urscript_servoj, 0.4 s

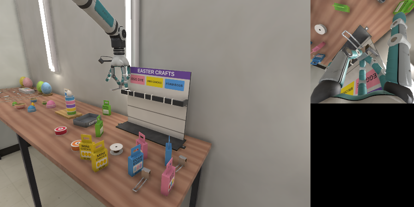R joints -21 46 67 -1 64 25, 702 247 283, 6 1 -100, 100 -7 6, 11, tips 0 -13 146, 100 -33 140, 7 11 146, -8 12 146, -89 -29 145. Torso joints 823. Base. Camera 176 -453 422, 73 61 -29, 65 -76 4
servoj([-0.3706, 0.8043, 1.1645, -0.0160, 1.1095, 0.4450])
rq_move(237)
set_thumb([0.000, -0.013, 0.146])
set_index([0.100, -0.033, 0.140])
set_middle([0.007, 0.011, 0.146])
set_ring([-0.008, 0.012, 0.146])
set_little([-0.089, -0.029, 0.145])
set_torso([0.823])
set_base([0.000, 0.000, 0.0000])

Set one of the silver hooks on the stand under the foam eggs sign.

servoj([-0.2217, 0.7213, 1.3025, -0.0092, 1.0429, 0.2357])
rq_move(255)
set_thumb([0.000, 0.007, 0.133])
set_middle([0.001, -0.007, 0.135])
set_ring([0.001, -0.003, 0.136])
